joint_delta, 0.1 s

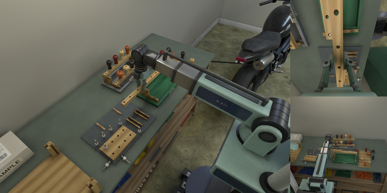R joints -1 96 76 76 0 -96 -88, 659 12 1016, 0 1 -100, -100 1 0, 23. Torso joints 685. Base. Camera 210 593 1732, 40 -55 -74, -81 -58 -1

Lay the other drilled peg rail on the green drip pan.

R565496491491497505433477 B500500500
